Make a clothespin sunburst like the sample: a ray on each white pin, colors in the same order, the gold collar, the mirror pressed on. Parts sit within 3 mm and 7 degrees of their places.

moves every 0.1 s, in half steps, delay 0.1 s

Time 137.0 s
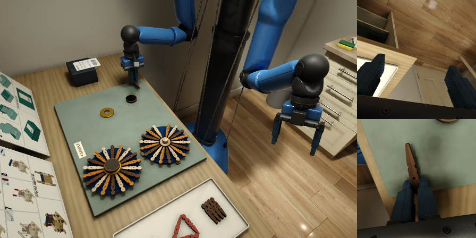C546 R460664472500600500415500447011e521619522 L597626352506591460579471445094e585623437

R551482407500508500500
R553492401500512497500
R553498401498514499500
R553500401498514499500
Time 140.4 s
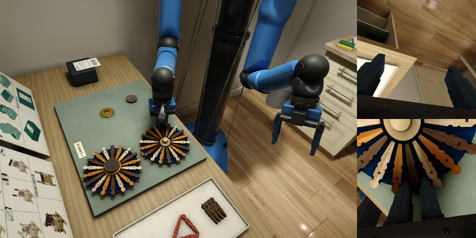C546 R497666403500600500403500478021e499620482 L597626352506591460579471445094e585623437

hold
hold
R500498500
R500486500
R494476501
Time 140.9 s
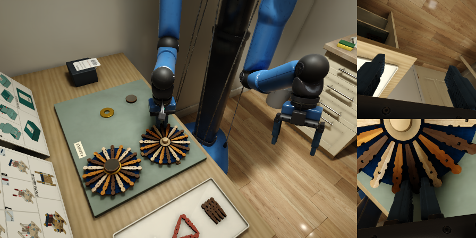C546 R497666403500600500403500478016e499620482 L597626352506591460579471445094e585623437

R467478509
R435484519500498500540
R414490525500496500540
R405496528500494500540
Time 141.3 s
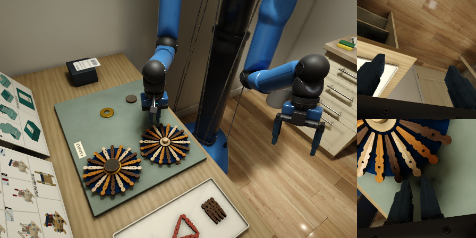C546 R487661406500600500403500476016e497620483 L597626352505591460579471445094e585623437

R402500528500492500540
R402500528500492500536
R402500528502492501500
R402500528500490503500
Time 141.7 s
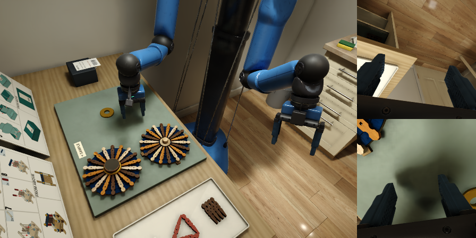C546 R465661412501600500404501471071e493621485 L597626352505591460579471445094e585623437

R406504526499490502500
R412508526500492500500
R427510523502492501500
R445512517500492503500
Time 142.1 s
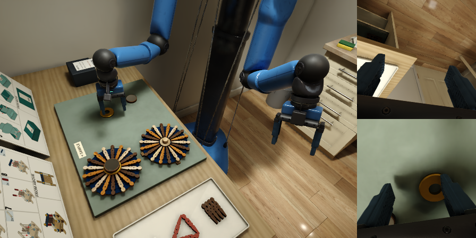C546 R445662418501600500407501464072e487620485 L597626352505591460579471445094e585623437

R464512509
R483510504500498500500
R493506502
hold
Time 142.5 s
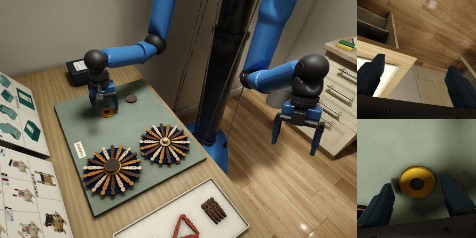C546 R438665420501600500408501461072e484619484 L597626352506591460579471445094e585623437

hold
hold
R502510501
R500518503
R500518503
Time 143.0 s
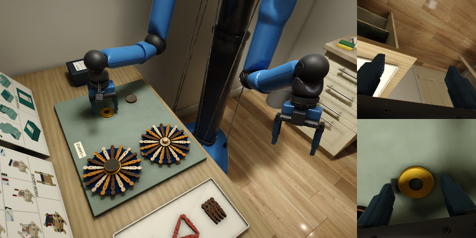C546 R438666420500600500408500461072e484619484 L597626352506591460579471445094e585623437

R500512500
R500506500
hold
hold
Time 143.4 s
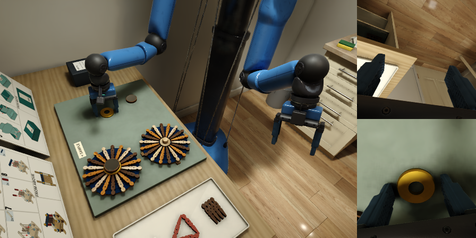C546 R438669421500600500408500461072e485620485 L597626352506591460579471445094e585623437

R500498500500500500460
R500498500500500500460
R500498500500500500460
hold
R500500500500500500460
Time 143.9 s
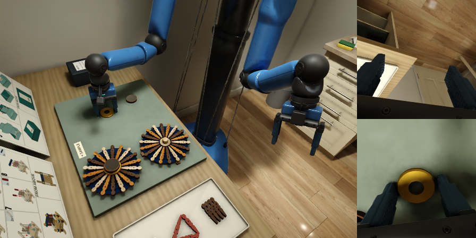C546 R438669421500600500408500461057e485620485 L597626352506591460579471445094e585623437

R502500501500500500460
R502500501500500500490
R500500500500500500490
R500494500500500500490
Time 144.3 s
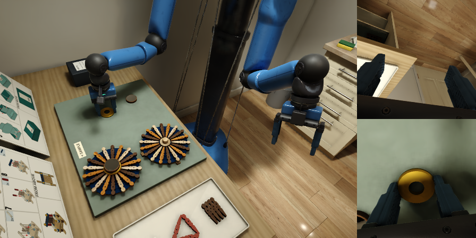C546 R438669421500600500408500461053e485620485 L597626352506591460579471445094e585623437

R501480498
R516466490
R539456475
R562458463
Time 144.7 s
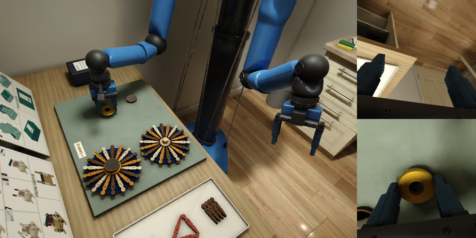C546 R441663419500600500408500461053e485619484 L596626352506591460579471445094e585623437

R581470452
R589486449
R588494446
R588498446
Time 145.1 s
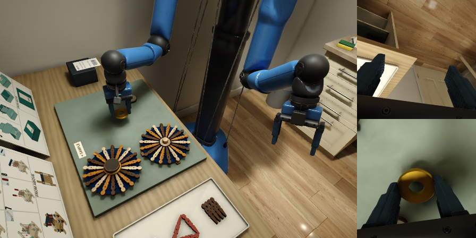C546 R458658408500600500408500461053e488619480 L597626352506591460579471445094e585623437

R590500444
R590500447
R588498446
R588500446
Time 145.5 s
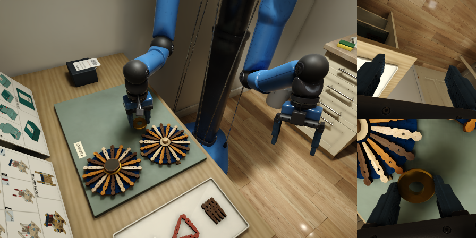C546 R478658396500600500408500461053e493617474 L597626352506591460579471445094e585623437

R586500449
R575498456
R562498463
R543500473
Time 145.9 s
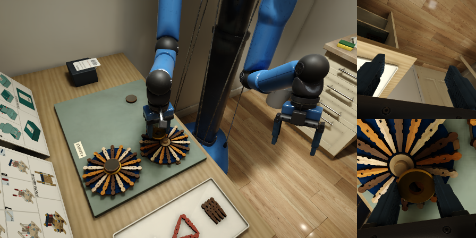C546 R496658385500600500408500461053e498614465 L597626352506591460579471445094e585623437

R527500483
R515500491
R505502497
hold
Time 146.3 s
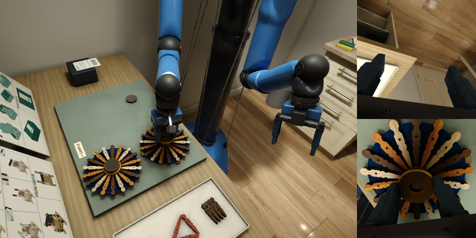C546 R502658382500600500408500461053e500612461 L597626352506591460579471445094e585623437

R499502502
R499502502
hold
hold
R500502500
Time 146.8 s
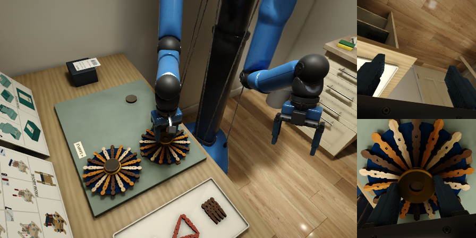C546 R501659382500600500408500461053e500612461 L597626352506591460579471445094e585623437

R500504500
R500506500
R500508500
R500512500
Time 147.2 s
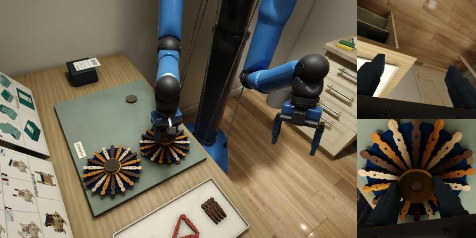C546 R501660382500600500408500461053e500612461 L597626352506591460579471445094e585623437

R500514500
R500514500
R500510500
R500506500
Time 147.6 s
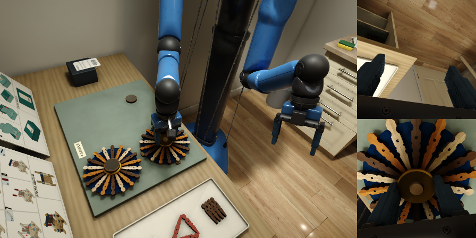C546 R501663382500600500408500461053e500612462 L597626352506591460579471445094e585623437

hold
hold
R500500500500500500513
hold
hold
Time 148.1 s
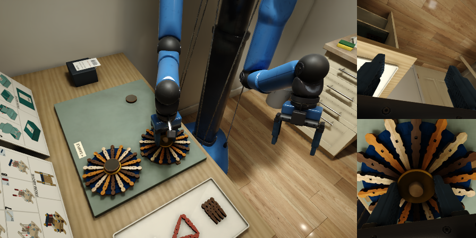C546 R501663382500600500408500461053e500612462 L597626352506591460579471445094e585623437

hold
hold
hold
R500492500
R500478500
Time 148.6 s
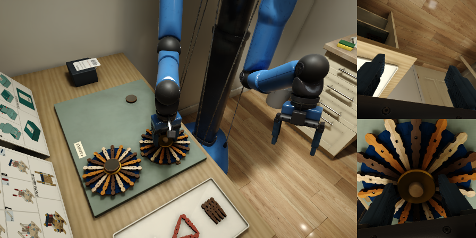C546 R501663382500600500408500461066e500612462 L597626352506591460579471445094e585623437

R489476517
R469486547
R453494573
R444498584
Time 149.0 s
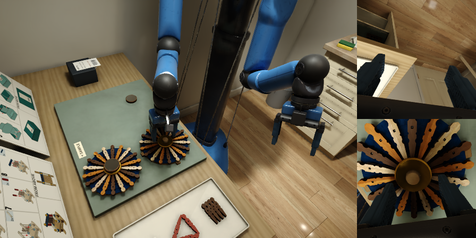C546 R498660386500600500408500461066e499614466 L597626352505591460579471445094e585623437

R440500588
R442502590
R443502588
R442500587
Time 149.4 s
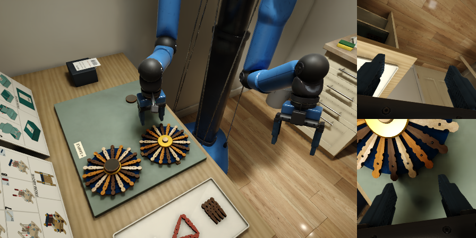C546 R486659406501600499408500461066e496620483 L596626353505591460579471445094e585623437

R440500588
R440502588
R442504587
R444508584
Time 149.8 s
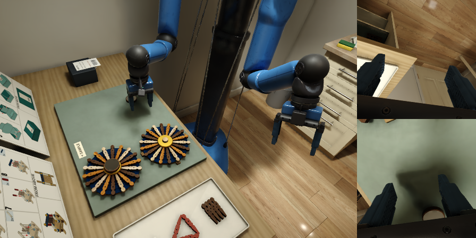C546 R473659425501600499408500461066e497623498 L597626352505591460579471445094e585623437

R452514572
R460520558
R473520540
R485518521
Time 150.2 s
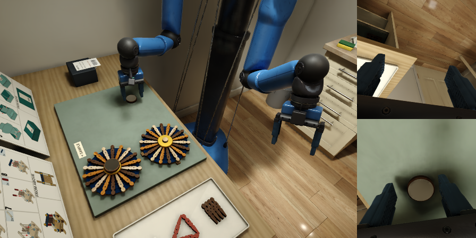C546 R462662441501600499408501461066e501623508 L597626353505591460579471445094e585623437

R494512508
R497506503
hold
hold
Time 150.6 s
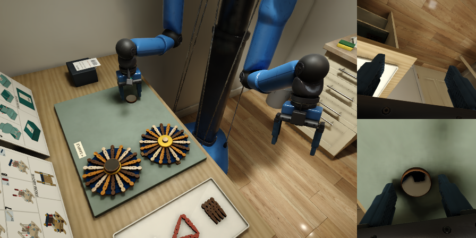C546 R460665444500600500408500461066e503623510 L597626352506591460579471445094e585623437

hold
R500508500
R502518501
R502518501
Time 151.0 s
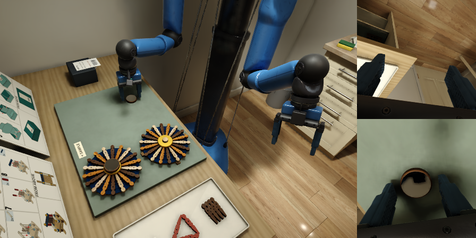C546 R460666444500600500408500461066e503623510 L597626352506591460579471445094e585623437

R500512500
hold
hold
R500500500500500500460
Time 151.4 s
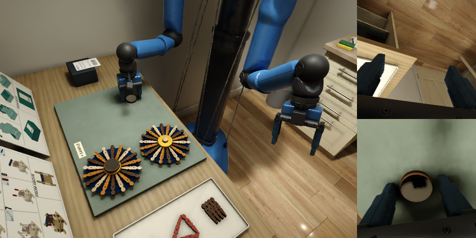C546 R460669444500600500408500461066e503623511 L597626352506591460579471445094e585623437

R500500500500500500460
R500498500500500500460
R500498500
R500500500500500500460
R500500500500500500490
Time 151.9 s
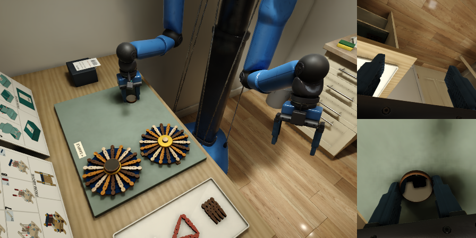C546 R460669444500600500408500461049e503623511 L597626352506591460579471445094e585623437

R500498500500500500490
R500486500500500500490
R504472495
R517462473
R535456448
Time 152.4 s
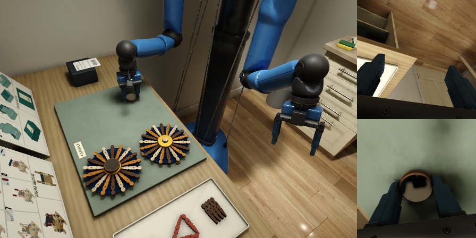C546 R460666444500600500408500461049e503623510 L597626352506591460579471445094e585623437

R548464428
R556478416
R558490413
R558496413
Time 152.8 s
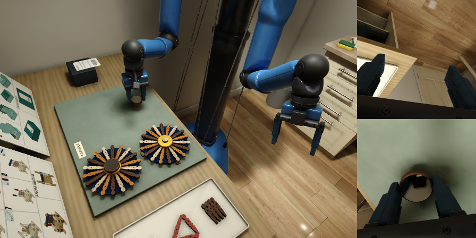C546 R470658429500600500408500461049e498623500 L597626352506591460579471445094e585623437

R558500413
R560500412
R560500412
R557500412
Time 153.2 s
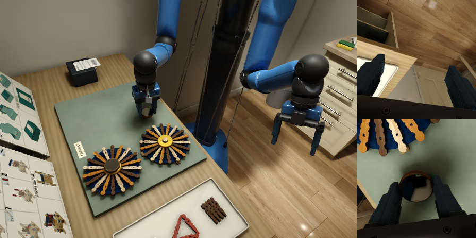C546 R483658410500600500408500461049e496621485 L597626352506591460579471445094e585623437

R554500415
R553500419
R545500433
R535498448
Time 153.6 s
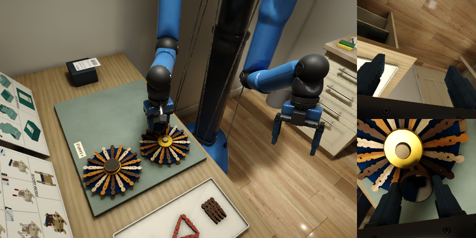C546 R496658391500600501408500461049e498616469 L597626352506591460579471445094e585623437

R524498465
R514500480
R505502491
R500502497
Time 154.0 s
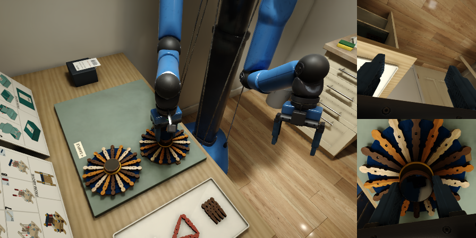C546 R501658383500600500408500461049e500612461 L597626352506591460579471445094e585623437

R499504502
hold
R500502500
hold
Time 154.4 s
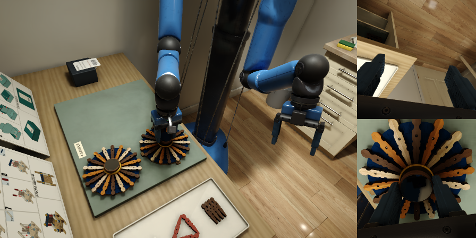C546 R501659382500600500408500461049e500612461 L597626352506591460579471445094e585623437

hold
hold
R497498503
R498498506
R499500504
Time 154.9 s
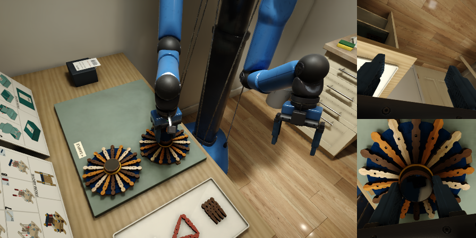C546 R501659382500600500408500461049e500612461 L597626352506591460579471445094e585623437

R500502500
R500506500
R500508500
R500508500
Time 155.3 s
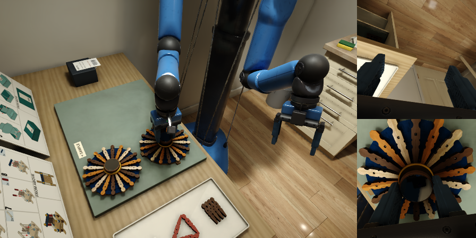C546 R501660383500600500408500461049e500612462 L597626352506591460579471445094e585623437

R500510500
hold
hold
hold
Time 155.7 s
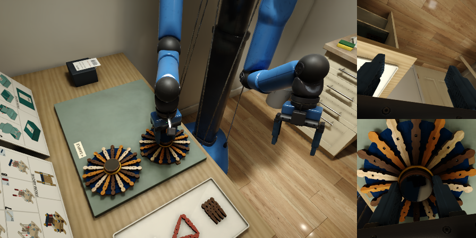C546 R501661383500600500408500461049e500612462 L597626352506591460579471445094e585623437

R499504502
R499508502
R499514502
R499518502
R500522503
R500526503
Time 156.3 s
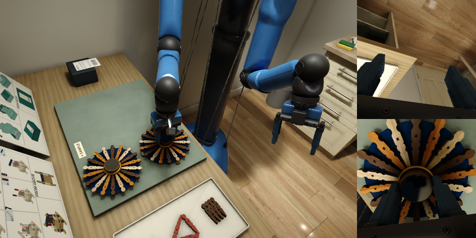C546 R501661383500600499408500461049e500612462 L597626353505591459579471445094e585623438

hold
hold
R500518503
R500512503
R500506503
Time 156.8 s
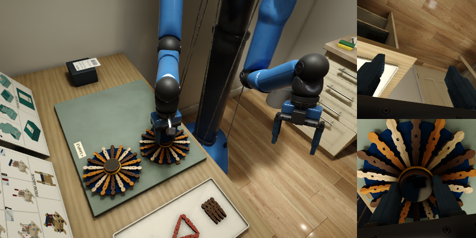C546 R501661382500600499408500461049e500612462 L597626353505591460579471445094e585623438

R500500503
R500498503
R500496503
R500494503
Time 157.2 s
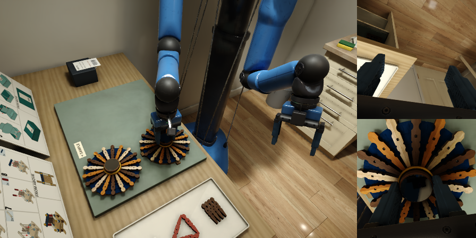C546 R501661382500600500408500461049e500612462 L597626352506591460579471445094e585623437

hold
R499494502
hold
hold
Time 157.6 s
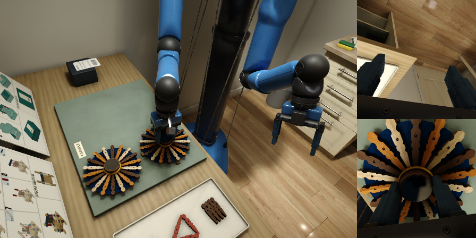C546 R501661383501600500408500461049e500612462 L597626352506591460579471445094e585623437

hold
R500500500
R500502500
R500502500
R499502502
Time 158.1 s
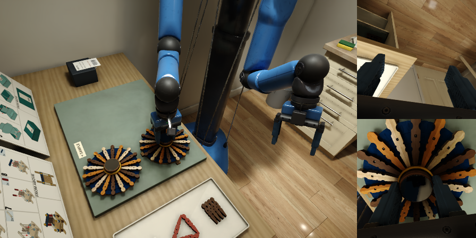C546 R501661383500600500408500461049e500612462 L597626352506591460579471445094e585623437

hold
hold
R499500502500500500511
hold
hold
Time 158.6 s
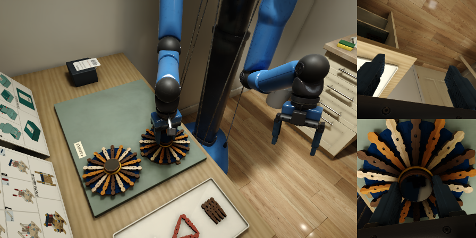C546 R501661383500600500408500461050e500612462 L597626352505591460579471445094e585623437

hold
R500496500
R502492501
R502486501
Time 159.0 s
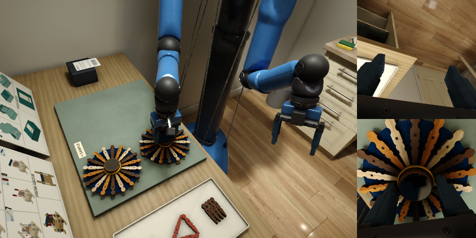C546 R501661383500600500408500461060e500612462 L597626352506591460579471445094e585623437

R500480500
R480470512494500501500
R444460537484500500500
R425456557479500503500
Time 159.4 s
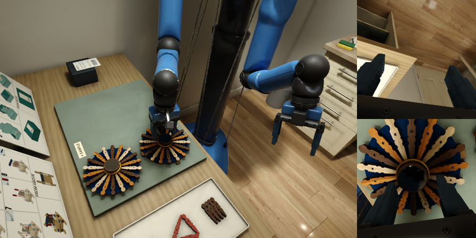C546 R498655385500600496408499461060e499613463 L597626352505591460579471445094e585623437

R427452564479500503500
R437450567481500505500
R444448571482500506500
R452448574484500507500
